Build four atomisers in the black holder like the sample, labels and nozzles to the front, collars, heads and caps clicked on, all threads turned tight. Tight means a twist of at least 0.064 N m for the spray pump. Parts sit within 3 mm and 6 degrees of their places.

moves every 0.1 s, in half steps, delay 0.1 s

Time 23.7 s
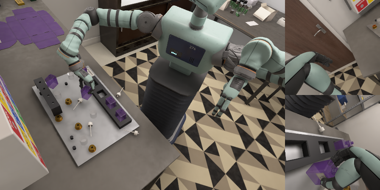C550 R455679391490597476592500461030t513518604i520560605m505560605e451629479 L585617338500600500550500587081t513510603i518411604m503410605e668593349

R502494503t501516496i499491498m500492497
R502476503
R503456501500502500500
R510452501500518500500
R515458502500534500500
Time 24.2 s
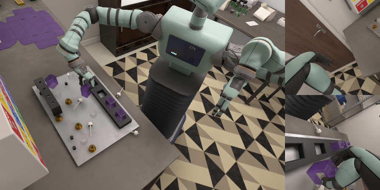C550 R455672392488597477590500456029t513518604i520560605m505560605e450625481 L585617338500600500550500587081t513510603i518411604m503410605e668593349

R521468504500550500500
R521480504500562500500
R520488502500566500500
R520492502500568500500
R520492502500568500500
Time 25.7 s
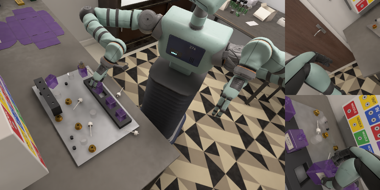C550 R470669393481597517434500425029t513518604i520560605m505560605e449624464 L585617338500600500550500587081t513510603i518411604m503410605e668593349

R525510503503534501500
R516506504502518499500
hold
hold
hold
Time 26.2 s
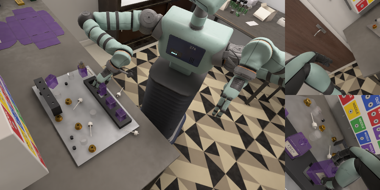C550 R473671394484597520423500437029t513518604i520560605m505560605e450624457 L585617338500600500550500587081t513510603i518411604m503410605e668593349

R500508500
R500518500499500498500
R499522503
R499522503
R501522502
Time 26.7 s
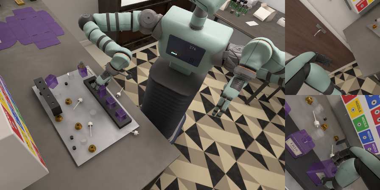C550 R473675393485597520423501437029t513518604i520560605m505560605e450626457 L585617338500600500550500587081t513510603i518411604m503410605e668593349

R501518502
R502510503
hold
hold
hold
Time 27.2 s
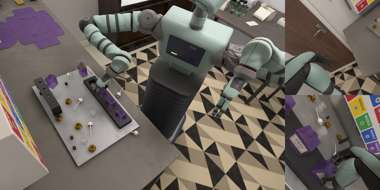C550 R473679394485597520423501437029t513518604i520560605m505560605e450629458 L585617338500600500550500587081t513510603i518411604m503410605e668593349

R501498502500498500500t500508498i500496499m500496499
Rt500501500i500499500m500499500
Rt500499500i500501500m500501500
R501496502t500499500i500502500m500502500
R501496502500498500500t500498500i500502500m500502500
Rt500498500i500503500m500503500
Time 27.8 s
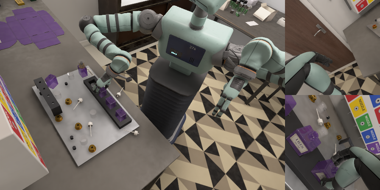C550 R473679394484597520424501435034t513516604i520562605m506562605e450629458 L585617338500600500550500587081t513510603i518411604m503410605e668593349

Rt500493500i500508500m500508500
R501494502
R501476502
R497460502500502500500
R478466506500496500500
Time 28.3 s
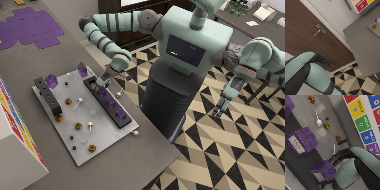C550 R472675394484597520423501436048t513509604i520570605m506570605e450626458 L585617338500600500550500587081t513510603i518411604m503410605e668593349

R455478511501484502500
R435484516504466502500
R424484518505448504500
R429486517502438508500
R439486516502432511500
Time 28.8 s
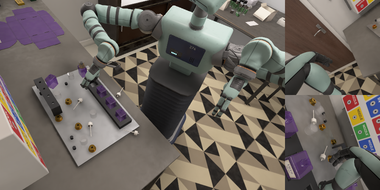C550 R457671397477596517446502416048t513509604i520570605m506570605e449621475 L585617338500600500550500587081t513510603i518411604m503410605e668593349

R449488512503432510500
R455490511502434508500
R456492512500434507500
R456492512498434508500
R461492512497438507500
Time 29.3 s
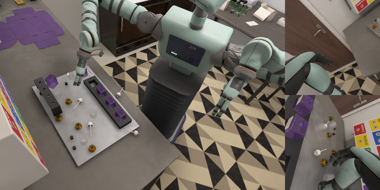C550 R442669400463593497512501401048t513509604i520570605m506570605e456602493 L585617338500600500550500587081t513510603i518411604m503410605e668593349

R462492511497442507500
R460492510496444509500
R460492510495444508500
R460494510496446505500
R461494509496448505500
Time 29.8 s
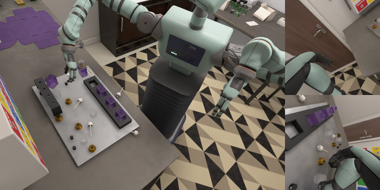C550 R430667402465590475560501420048t513509604i520570605m506570605e456603494 L585617338500600500550500587081t513510603i518411604m503410605e668593349

R460494510494450506500
R453494512493452504500
R443496513493450504500
R434498514496452505500e479584438
R437502512498466504500e484576430
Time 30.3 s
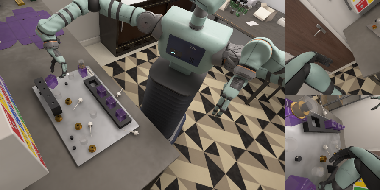C550 R415666404479587455590499456048t513509604i520570605m506570605e451620485 L585617338500600500550500587081t513510603i518411604m503410605e668593349

R451506511499480503500e493552439
R474504507
hold
hold
hold
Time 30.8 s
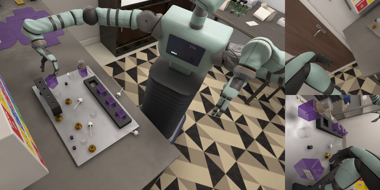C550 R408668405482586453593500464048t513509604i520570605m506570605e450627476 L585617338500600500550500587081t513510603i518411604m503410605e669593349

hold
hold
hold
R504496500
hold
hold
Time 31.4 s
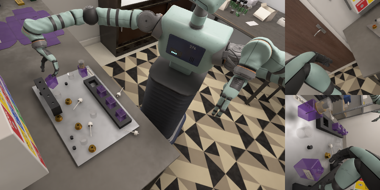C550 R408668405482587453593500464048t513509604i520570605m506570605e450626476 L585617338500600500550500587081t513510603i518411604m503410605e669593349

hold
R502502499515500493500
R501510497528498488500e497512434
R501518495532498488500e502518422
R502526496529500490500e503518424
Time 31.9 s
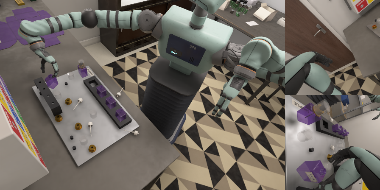C550 R408671405489594468594499465048t513509604i520570605m506570605e450629466 L585617338500600500550500587081t513510603i518411604m503410605e668593349

R502534499519500496500e506520448
R504538502e504524472
R505524504e502520487
R504504502500500500500
hold
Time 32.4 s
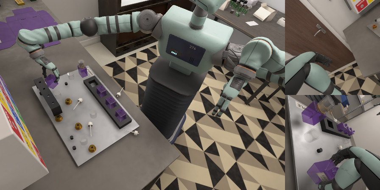C550 R408679405491597476594500465048t513509604i520570605m506570605e451633459 L585617339500600500550500587081t513510603i518411604m503410605e669593349

hold
Rt500504500i500497500m500497500
Rt500506500i500495500m500495500
Ri500495500
Rt500504500i500495500m500495500
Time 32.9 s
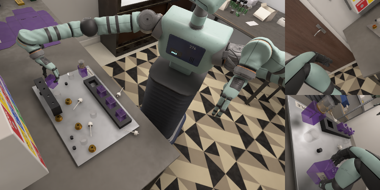C550 R408679405491597476594500465040t513513604i520566605m506566605e451633459 L585617338500600500550500587081t513510603i518411604m503410605e669593349

Rt500504500i500495500m500495500
Rt500504500i500495500m500495500
Rt500504500i500495500m500495500
Rt500499500i500498500m500495500
Rt500503500m500499500
Rt501511498i499496499m500497499
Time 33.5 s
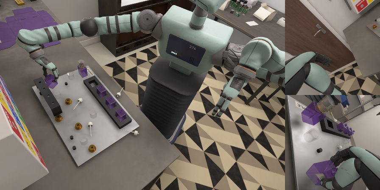C550 R408678405491597476594500465032t513516605i520560605m506560606e451633459 L585617338500600500550500587081t513510603i518411604m503410605e669593349

Rt501518496i499493498m499495497
Rm499494497
R504494502t501517496i499491498m500492497
R504476502
R505460501500502500500m500492498
R523464503500508500500e499504538
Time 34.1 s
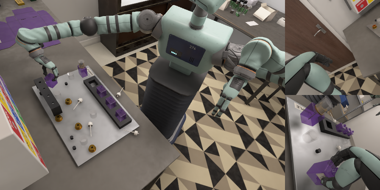C550 R408675405491597476593500464029t513518604i520559605m506560605e450631460 L585617338500600500550500587081t513510603i518411604m503410605e669593349

R544474506500518500500
R557482510500536500500
R566484509500554500500
R562486507497562499500
R556490504497564499500
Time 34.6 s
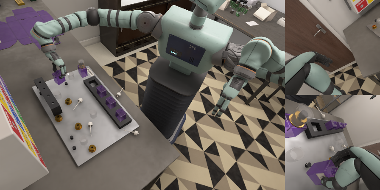C550 R422670407482597482573501432029t513518604i520559605m506560605e453629488 L585617339500600500550500587081t513510603i518411604m503410605e669593349

R549492503499564498500
R544492504497564499500
R540492504497566499500e519390524
R540492504500566500500e521368497
R543494502500562500500
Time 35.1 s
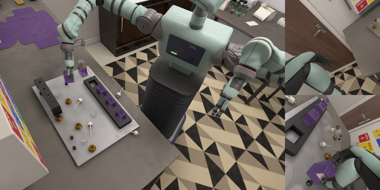C550 R433670408474596496519501402029t513518604i520559605m506560605e458603498 L585617338500600500550500587081t513510603i518411604m503410605e668593349

R543494502499558498500
R540494504497562499500
R537492503497566499500
R540492504497566499500e509426441
R546494503498566501500e514418419
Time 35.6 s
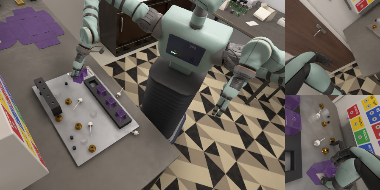C550 R442669409476597509468501405029t513518604i520559605m506560605e459597496 L585617339500600500550500587081t513510603i518411604m503410605e668593349

R556496504498564501500
R561498505499560498500
R558502507499546498500e523454411
R551506507500530500500e511480437
R532504506499516498500e504496465
